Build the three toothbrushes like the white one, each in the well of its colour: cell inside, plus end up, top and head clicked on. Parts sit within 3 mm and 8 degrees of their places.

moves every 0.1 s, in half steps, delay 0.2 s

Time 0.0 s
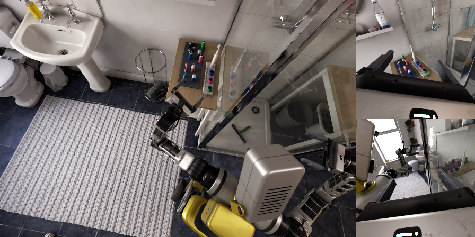C569 R635658286410507543543500590110e686719230 L523661352558507582572543446110e480728306

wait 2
L500502500
R500502500e497498494 Le507502495
Re495498491 Le511502491
Re495496489 Le516502490
Re496496487 Le518504488
Re494494485 Le518502486
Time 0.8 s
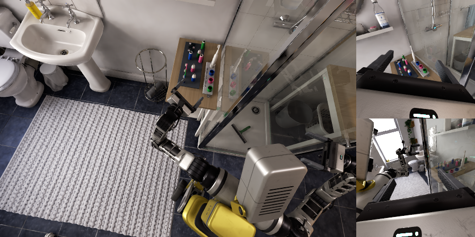C569 R635658286410507543543500590110e685718229 L523661352558507582572543446110e481729305

Re492492485 Le521502483
Re490490483 Le525502479
Re489490480 Le528500476
Re489488480 L500502500e528500474
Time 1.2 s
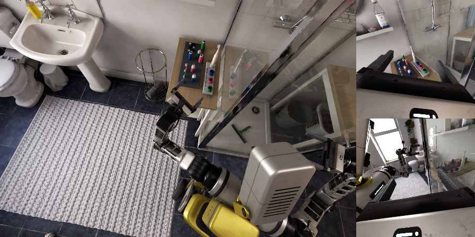C569 R635658286410507543543500590110e684717227 L523661352557507582572543446110e485729302

Re489488480 Le528498474
Re489486480 Le528496472
Re487486480 Le528494470
Re486484482 Le528492470
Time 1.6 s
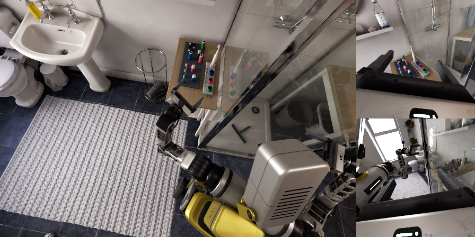C569 R635658286410507543543500590110e681714222 L523661352557507582572543446110e491729296

Re486484482 Le528490470
Re486482482 Le528488470
R500500500e488484484 Le526488471
Re490486486 L500500500e521488477
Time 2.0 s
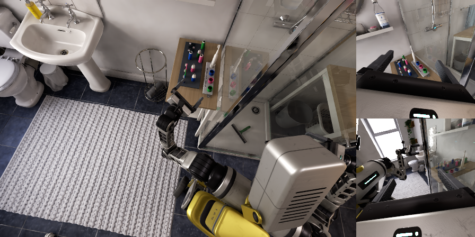C569 R635658286410507543543500590110e678711218 L523661352557507582572543446110e498727289

R500498500e491488489 L500498500e517488482
Re493490493 Le512490486
hold
Re498496498 Le505496495
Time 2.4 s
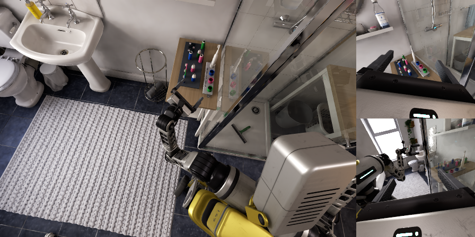C569 R635658286410507543543500590110e676708215 L523661352557507582572543446110e503725284

hold
hold
hold
hold
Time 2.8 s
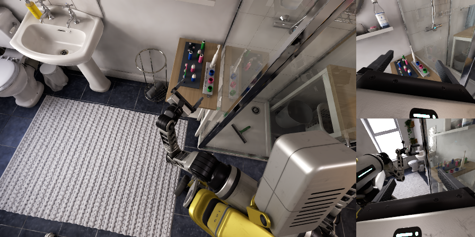C569 R635658286410507543543500590110e675707214 L523661352557507582572543446110e505724282

R505516491499506496495 L509512493494506499497
R515536478495514491484 L518530484488512500489
R523556465492520487500 L528548476482516500500
R530570458488526482488 L535562468476520501493
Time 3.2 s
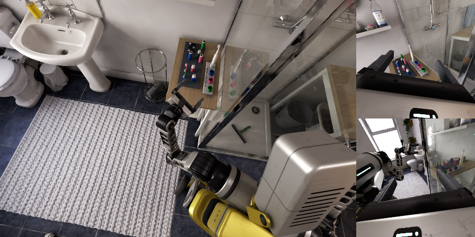C569 R636660284412509546546500589094e675708212 L524663351560509579570541442099e504724282

R533578452487528480500 L537570465473522502500
R533578452486528482489 L535572464471522504492
R533578452486528484500e455510405 L535572462471522506500
R533578452484528484489e443510413 L537572463473522506491
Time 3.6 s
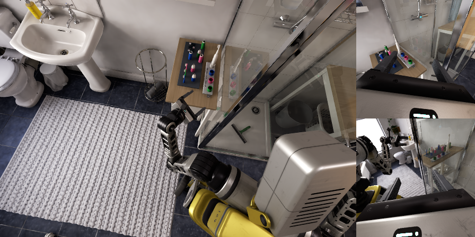C569 R643676274425525561563500578071e673710191 L531677344571523567560530426084e506726274

R535578450482528485500e438506421 L537574463473522508500
R535580450482528485489 L538574461472522510492
R535580450482528485500 L536576461474520513500e479494461
R533576450482528487493 L536574461476520515495e458482456
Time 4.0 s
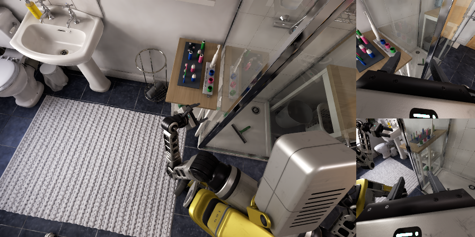C569 R651693264444541572579500562049e661712171 L540694336579540547545515412067e506727265

R528564457483524492500 L529564466478516513500e462482467
R523550467487518494500 L522552473483512510500
R517534478491512495500 L517534482489508507500
R510520487494508497500 L510520489495506505500
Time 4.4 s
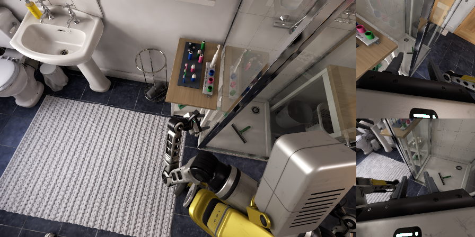C569 R657709253462554575589500545042e645712159 L547709328579554528532503405062e500724256

R503510494
R500502498498500500497 L500502500500500500497
R500500500498500500497 L500500500500500500497
hold
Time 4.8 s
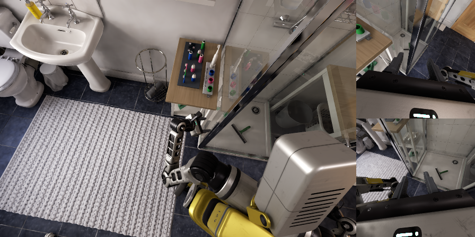C569 R659713251467557575591500541041e640711156 L549713326579557523528500404062e499724255

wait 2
B500500501
B499500505
B498500511
B498500517
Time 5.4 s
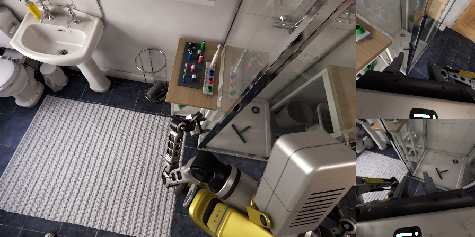C569 R659713251467558575591500541039e641711156 L549713325578557523528500404059e499724255

B497500523
B496500528
B496500534
B495500539
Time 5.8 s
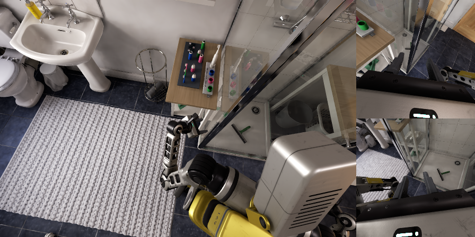C569 R657713254463558573589500545039e643711159 L543713324577557527533500406059e497724250

R500500502 L500500500 B494500544
B494499548
L498500499 B493499553
B492500558
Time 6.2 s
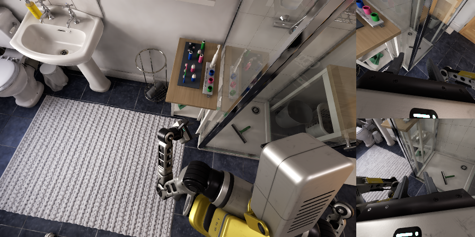C569 R652713263455558568583500555039e649711166 L530713318573557536544500410059e493724240

B492500562
B492499566
B491499569
R500500500 B490500572
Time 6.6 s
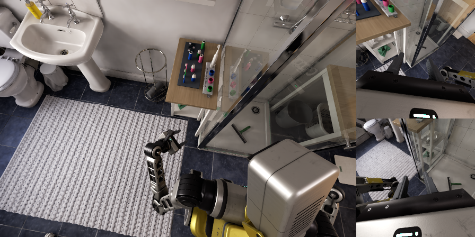C569 R641713274443558559572500569039e656711178 L512713307566557549559500419059e490723223

B490500575
B490499577
B490499579
B489499581
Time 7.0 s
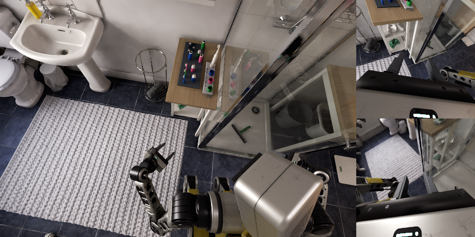C569 R626713285432558545555500583039e662711195 L493713288554557562575500434059e489723202

B489499583
R500498500 B489499584
L500500500 B489499584
B489499584
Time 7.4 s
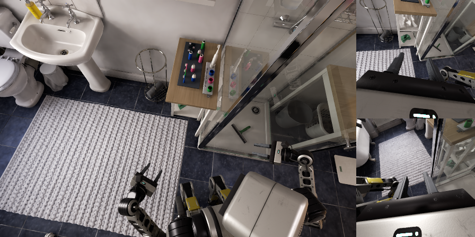C569 R607713293423558527533500594039e664711215 L477713263537557573589500455059e495723179

B489499584
B489499583
B489499582
B490500580
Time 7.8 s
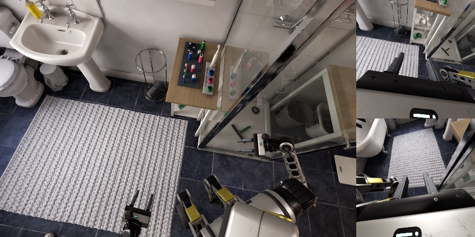C569 R585713296419558506507500600039e661711235 L468713233516557580598500480059e507723157

B490500578
B490499576
B490499574
B491499571
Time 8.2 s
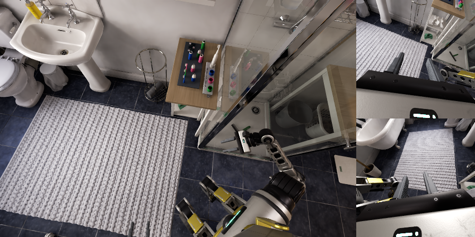C569 R564713294420558485482500598039e653711253 L466713204496557582600500505059e523723139

B491499568
B492500564
B492500560
B493500556
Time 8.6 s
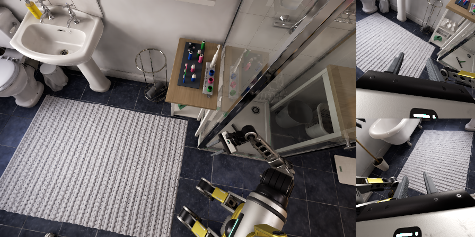C569 R547713287425558468461500592039e642711268 L471713178478557579596500527059e541723127

B493499551
B494499546
R502500501 L499500502 B495500541
B495500537
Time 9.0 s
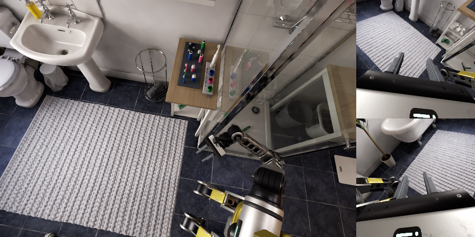C569 R535713280432558455446500584039e631711277 L478713159465557574590500543059e556723121

B496500531
B497500526
B497500520
B498500514
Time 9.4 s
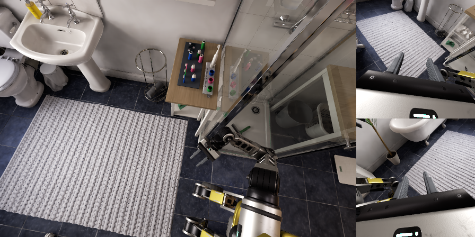C569 R527713274437558448436500577039e624711282 L485713147456557569585500553059e567724118

R502500501 L501500503 B499500508
hold
B503500499
B508500496
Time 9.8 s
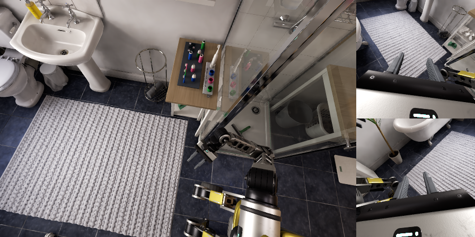C569 R525713271440558445433500574039e621711283 L488713142453557567582500557059e571724118

B513500493
B518500490
B524500488
B529500486
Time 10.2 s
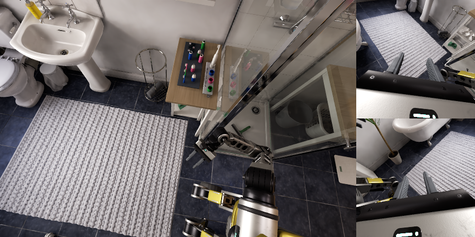C569 R522713272439558446434500575039e619711283 L485713144454557568583500556059e567724119

B533499483
B538499480
B542499478
B546499476
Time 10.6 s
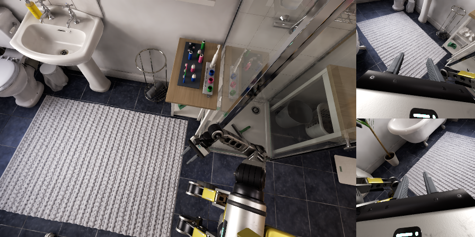C569 R514713278437558448437500578039e611711285 L471713152457557570585500552059e552724123

B550499474
B554499472
B558499471
B561498469
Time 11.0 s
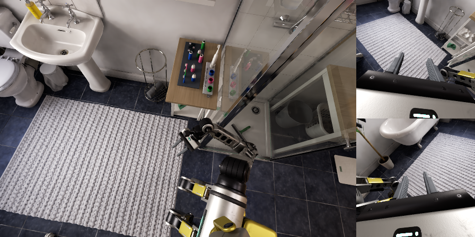C569 R501713289433558453443500582039e598711289 L449713166462557573589500546059e528724131

B563498467
L499500502 B565498466
R502500500 B568498465
B570497464
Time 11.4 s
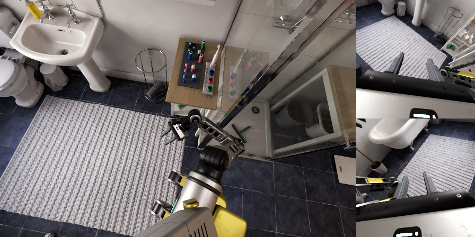C569 R485713304429558460451500587039e582711295 L421713187469557576593500537059e496724144

B571497463
B572497463
B572498462
B573498462
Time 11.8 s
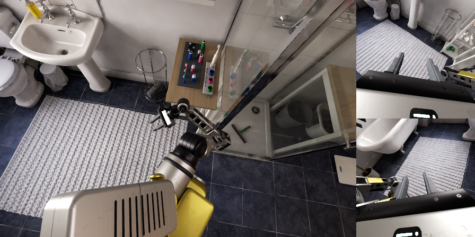C569 R469713324425558468461500592039e564711303 L392713215478557579596500527059e462724164

B573498462
B572497463
B571497463
B570497463
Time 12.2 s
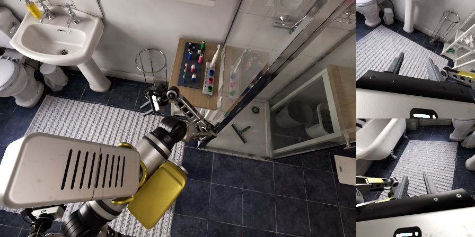C569 R454713346422558477472500596039e546711315 L365713247487557581599500515059e428724188

B569498464
B567498466
B565498467
B562498468
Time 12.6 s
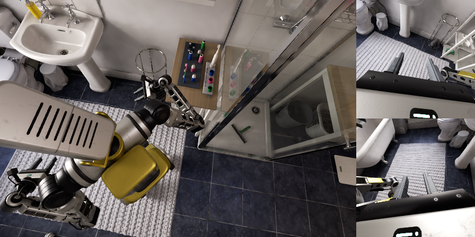C569 R442713369420558486483500599039e530711328 L343713281497557582600500504059e399724215

B559498469
R500500500 B555499471
B552499473
B548499475
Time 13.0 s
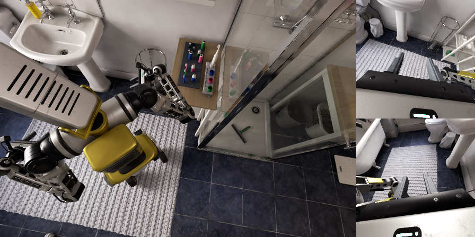C569 R434713391419558494493500600039e517711341 L326713313505557582600500494059e376724242

B544499477
B540499479
B536499481
R498500501 L499500498 B531500484
